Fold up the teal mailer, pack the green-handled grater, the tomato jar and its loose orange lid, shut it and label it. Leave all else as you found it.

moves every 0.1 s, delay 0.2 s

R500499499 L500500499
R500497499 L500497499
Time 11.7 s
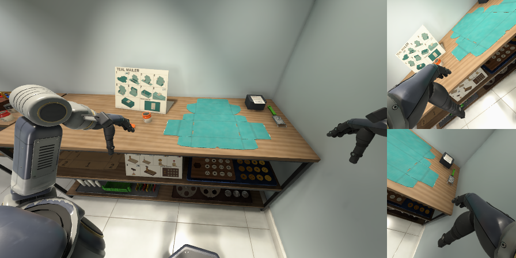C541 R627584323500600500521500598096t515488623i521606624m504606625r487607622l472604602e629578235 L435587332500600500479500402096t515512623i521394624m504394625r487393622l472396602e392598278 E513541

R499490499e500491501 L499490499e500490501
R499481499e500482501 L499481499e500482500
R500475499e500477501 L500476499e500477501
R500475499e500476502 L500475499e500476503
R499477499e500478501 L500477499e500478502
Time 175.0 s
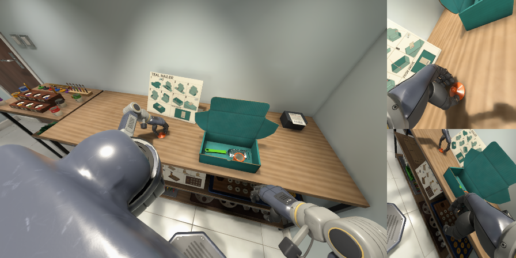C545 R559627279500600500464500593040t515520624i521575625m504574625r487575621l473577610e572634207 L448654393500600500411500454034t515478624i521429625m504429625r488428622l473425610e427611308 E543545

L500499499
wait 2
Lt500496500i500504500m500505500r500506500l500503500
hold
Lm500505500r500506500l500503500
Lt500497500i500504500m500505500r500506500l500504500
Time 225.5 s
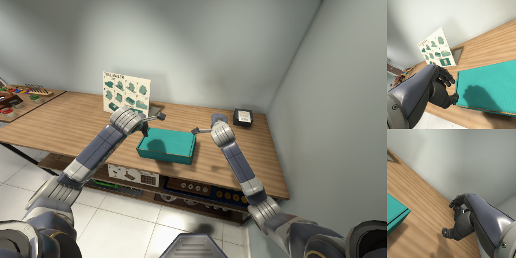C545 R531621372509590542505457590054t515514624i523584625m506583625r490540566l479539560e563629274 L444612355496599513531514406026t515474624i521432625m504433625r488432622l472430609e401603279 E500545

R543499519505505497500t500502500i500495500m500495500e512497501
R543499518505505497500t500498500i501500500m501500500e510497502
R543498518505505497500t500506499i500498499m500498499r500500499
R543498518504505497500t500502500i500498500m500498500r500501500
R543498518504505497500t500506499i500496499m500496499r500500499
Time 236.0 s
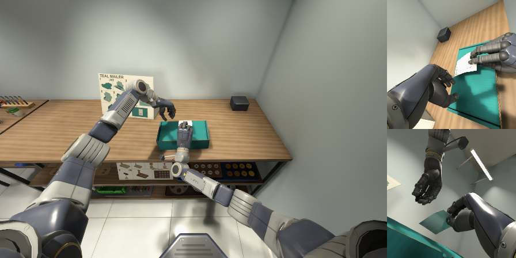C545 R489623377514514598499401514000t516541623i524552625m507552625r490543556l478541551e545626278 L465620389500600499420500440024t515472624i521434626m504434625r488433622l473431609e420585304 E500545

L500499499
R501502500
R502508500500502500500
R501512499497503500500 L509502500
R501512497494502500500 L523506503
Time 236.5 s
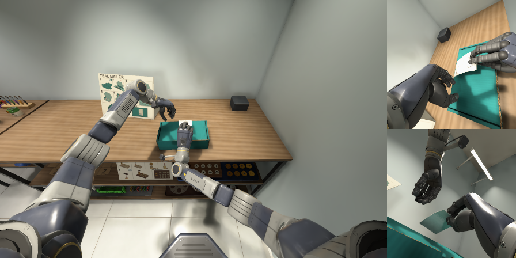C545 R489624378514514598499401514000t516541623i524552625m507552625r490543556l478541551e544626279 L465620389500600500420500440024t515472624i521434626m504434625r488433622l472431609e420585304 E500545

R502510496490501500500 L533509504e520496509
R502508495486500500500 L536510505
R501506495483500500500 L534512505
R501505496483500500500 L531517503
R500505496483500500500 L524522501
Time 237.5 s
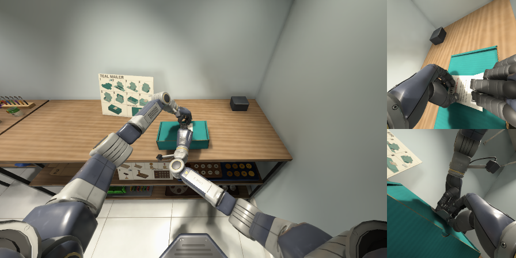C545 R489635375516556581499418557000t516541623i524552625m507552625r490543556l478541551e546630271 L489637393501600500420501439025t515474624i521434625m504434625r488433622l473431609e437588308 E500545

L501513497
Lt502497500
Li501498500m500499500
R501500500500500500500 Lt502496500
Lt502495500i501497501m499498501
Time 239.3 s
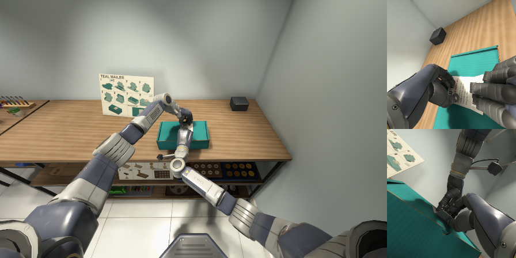C544 R490636376517556581498418557000t516540624i524551625m507551624r490543556l478541551e546630273 L489637394500600501420501440025t514474625i521434625m504434625r488433622l473431609e438588309 E500545

Rt500498500i501502500m500502500
Rt500497500i501504500m501503500 Lt505492498
R501501501t500496500i500505500m500504500
Rt499492500i500508500m500509500r500499504l500499503 L501513497t504493498m499499501
Rt499490500 Lt500499500i500495501
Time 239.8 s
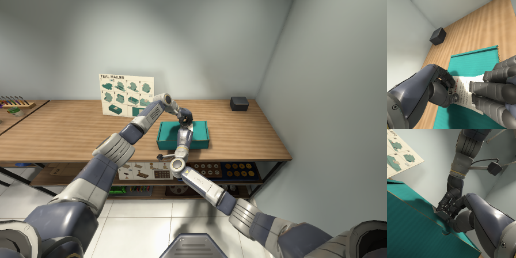C544 R490636376517556581499418557000t516538624i524553625m507553625r490543556l478541551e546630273 L489637394500600501420501440024t515472625i521434625m504434625r488433622l473431609e438588310 E500545

Rt499491501i500505501m500506501r500498507l501497504 Lt497505501i500494501m499497502
Rt498491501l501499504 Lt497506501i500493501m500496502
Rt498491501r500499505l500500503 Lt496507501i501492501m500495502
Rt498491501r500500502l500500503 Lt496508502i501492502
R501502499t498490502r500500502 Lt495509502i501492502m500494503
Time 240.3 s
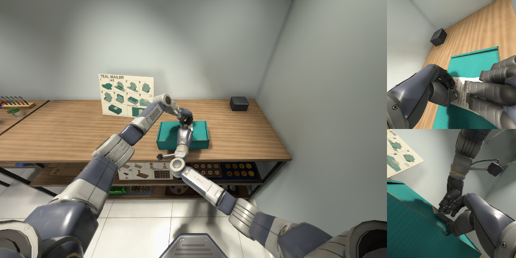C544 R489636376516556581499418557014t516533623i524562626m507562625r490541563l479539556e546630273 L490637394502600502420502439016t518467623i520436624m504436624r488433622l473431609e437589309 E500545

Lt495510502
Rt497490502l501500501 Lt495510502m500494503
Lt495511502i500493502
R501501497t497490502 Lm500494503
R501499495l500500501 Lt496510502
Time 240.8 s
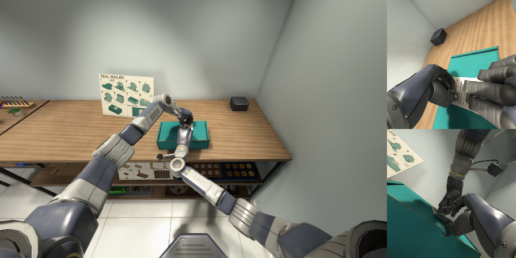C544 R489635376516556581499418557016t516531624i524562626m507562626r490540566l479539559e546630273 L490637394501600502421502439021t516470624i521434625m504435625r488433622l473431609e437589309 E500545

R500499494 Lt496510502m500493503
R500499493499500501500 Lm500493502
R500500494 Lt497509501
R501501497 Li501496501
R500501497t500496501
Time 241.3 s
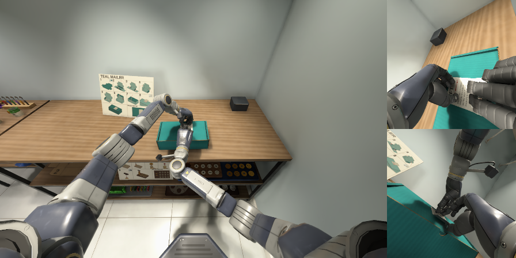C544 R489634374516557581499418558021t514526625i524562626m507562626r490541566l479539560e546631272 L490637394501600501421502439026t514474625i521431626m504433626r488433622l473431609e437589309 E500545

R500500497499501499500t500497501 Lt499506500i501498500
R500500497 Lt499504500m500496501
R501499497t501498500
Rt501499500 Lt500501500i501500500m500498501
Rt501500500 Lt502492499i500505499m500502500
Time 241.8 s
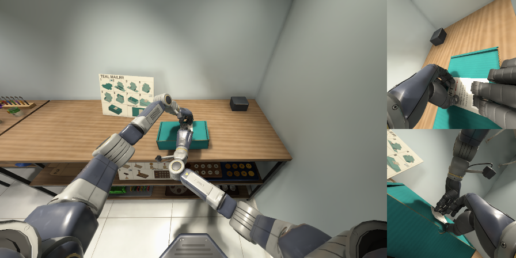C544 R489634372517557580499419558021t513526626i524562626m507562626r490541566l479539560e546631271 L490637394501600501421502439031t513478625i521431626m504432625r488433622l473431609e438589309 E500545

R500500500t501503499 Lt502485497i499509498m500504499
Rt501504499 Lt503478494i499512497m500506498
Rt501505499 Lt503479495
Lt502484496i500503499
R501501501 Lt500498500i500499501m500499501
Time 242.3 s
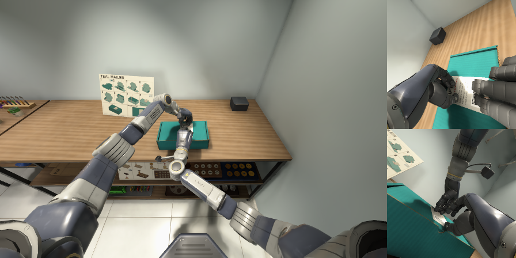C544 R490634371517557580499419558019t515528625i524562626m507562626r490541566l479539560e547631270 L489638394500600501420501439014t515468622i521441623m504437624r488433622l473431609e438589309 E500545

R501501501 Lt499515504i500489503m500493503r500499500
Lt499516505i500486504m500491504
Lt499518505i501484505m500491504r500499500
Lt498518504i501485504m499491504
Lt498517503i501486503m499491503
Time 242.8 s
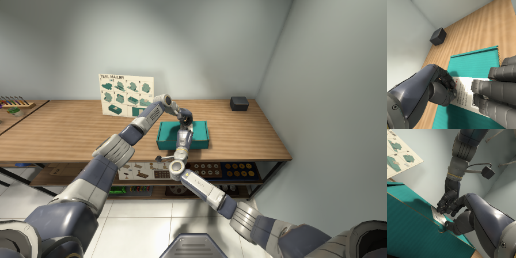C544 R490634372517557580499419558017t515531624i524562626m507562626r490541566l479539560e546631270 L490638394501600501420502439009t516463622i520440623m504438623r488433622l473431609e438589309 E500545

R501499497499500501500 Lt498516503i501487503m499492503
R502495488497499500500 Lt499514502i501488502m500493503
R504492480495500500500 Lt499513502
R507491478494500500500 Li500491501
R509491479493500500500 Li500493501m500496502
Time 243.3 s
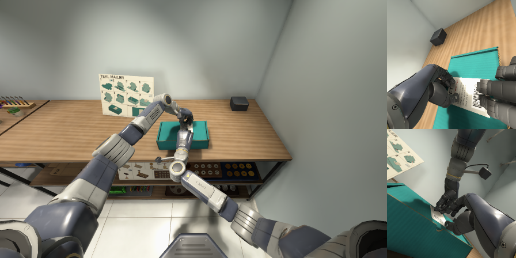C544 R490632367517561578499421562017t515531624i524562626m507562626r490541566l479539560e548633267 L490637394501600501420502440028t515475625i522431626m504432626r488433622l473431609e438589309 E500545

R511491481493500500500 Lt499508501i500496501
R510492484495500500500 Lt499506501i500497501
R506496491 Lt499505501i499498501m500497502
R501500498499500500500 Lt499503500i499499500
R500500501 Li499500500m500497501
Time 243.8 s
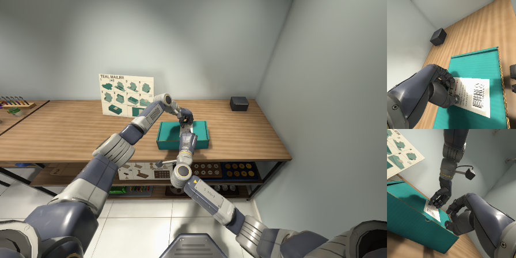C544 R495628358516568572499428569017t515531624i524562626m507562626r490541566l479539560e550635261 L490637394501600501420502439032t515478625i521429626m504432626r488433622l473431609e438589309 E500545

Lt499501500i500501500m500497501
R508498500498498500500 L497510496
R529494498492494501500 L496500493t500499500i500502500m501497501
R548490496488490503500 L496494488t500498500i500503499m501498501
R554486494488488504500 L498492480t501496499i500504499m501501500
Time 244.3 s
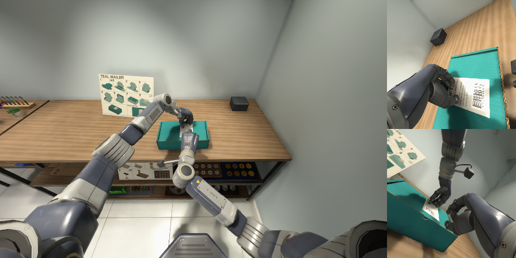C544 R498628357514571569497430572017t515531624i524562626m507562626r490541566l479539560e551635259 L490637394501600501420502439033t514478625i521429627m504431626r488433622l473431609e437589309 E500545

R554484493489487503500 L500493475t501496499m500503499
R551485493489487503500 L500497473m499503499
R550487495488488503500 L500502477t500498500m499503499
R550488496487487503500 L500510485
R543489496489488502500 L500515491
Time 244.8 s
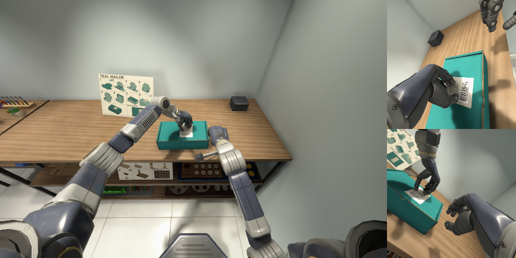C545 R529621354495586550482449584017t515531624i524562626m507562626r490541566l479539560e557638248 L489635381500600501420501439026t515474624i521433626m504433626r488433622l473431609e426596303 E500545

R524493496494492501500 L501509495
hold
hold
Lt502500500m501499500
R499500500
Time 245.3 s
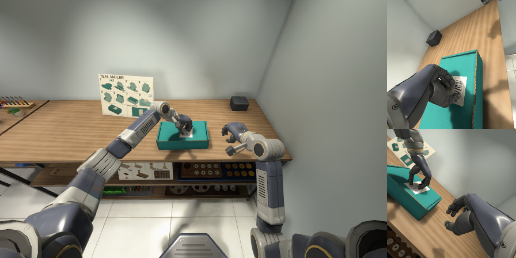C545 R540618352487591540473458587017t515531624i524562626m507562626r490541566l479539560e560636255 L489637379501600501421501439024t514473624i521434625m504434625r488433622l473431609e425598301 E500545

hold
Lt502500500
hold
R499500498 Lt503501500
hold
Lm499499500
R500499499 Lm499499501
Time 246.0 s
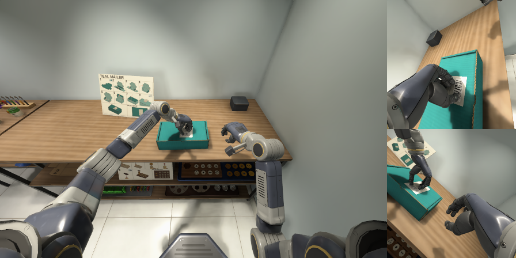C545 R540618352488591540473458587017t515531624i524562626m507562626r490541566l479539560e560636255 L489637379501600501421501439024t516473624i521434625m505434625r488433622l473431609e425598301 E500545

Li501499500
Lt500500501
L498490497e497492503
L496468495t499500501e492484505
L484459491502496499500t499500500
L467469484503490498500i499500500
L455479479503487497500m500501499
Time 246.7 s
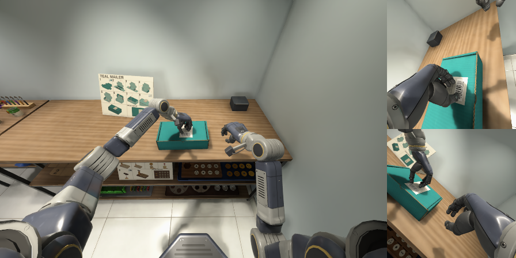C545 R540618352487591540473458587017t515531624i524562626m507562626r490541566l479539560e560636254 L488629378501600501421501439025t516473625i522433625m504433626r488433622l473431609e420595300 E500545

L452483478504487496500
L453485479504487496500e469513466
L454486479504487497500e472511466
L454486479504487497500e477511466
L454485479504486497500
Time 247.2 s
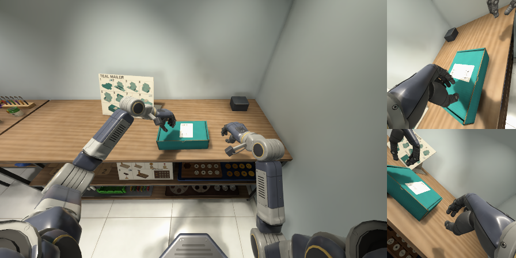C545 R540618352488591540473458587017t515531624i524562626m507562626r490541566l479539560e560636254 L464618367506599509438511422025t516473625i521433625m504434625r488433622l473431609e403602282 E500545

L453485479503486497500
L454486478503487497500
L468490485503491498500
L488496494
hold
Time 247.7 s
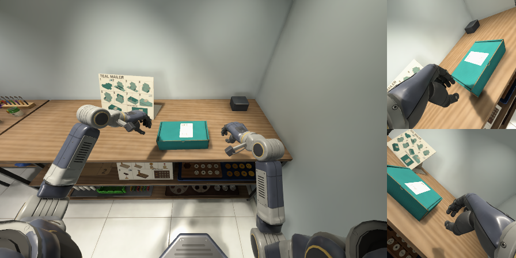C545 R540617352488591540473458587017t515531624i524562626m507562626r490541566l479539560e560636255 L439611356508598519461521410025t515473625i521433625m504434625r488433622l472431609e396609265 E500545

hold
hold
L501499498
hold
hold
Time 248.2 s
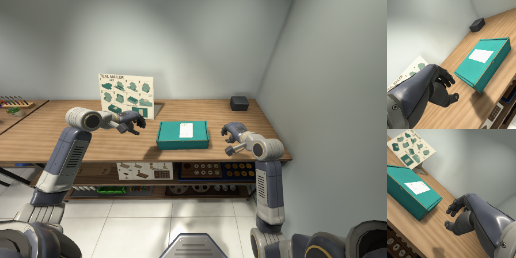C545 R540618352488591540473458587017t515531624i524562626m507562626r490541566l479539560e560636255 L437610356508598519462521410025t515473625i521433625m504434625r488433622l473431609e396609264 E500545

hold
hold
hold
hold
hold
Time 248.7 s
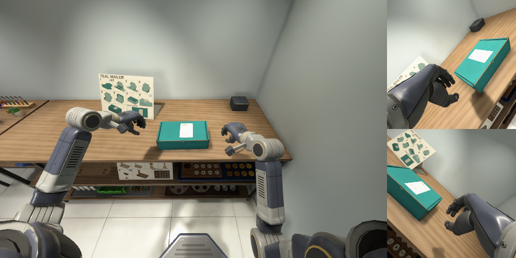C545 R540618352488591540473458587017t515531624i524562626m507562626r490541566l479539560e560636255 L437610356508598519462521410025t515473625i521433625m504434625r488433622l473431609e396609264 E500545

hold
hold
hold
hold
hold
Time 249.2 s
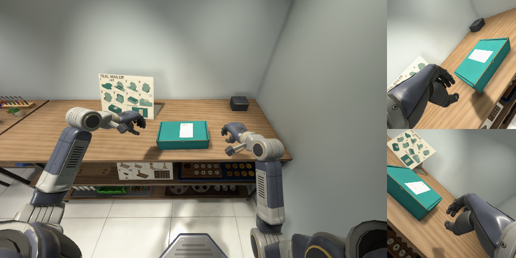C545 R540618352488591540473458587017t515531624i524562626m507562626r490541566l479539560e560636255 L437610356508598519462521410025t515473625i521433625m504434625r488433622l473431609e396609265 E500545

done
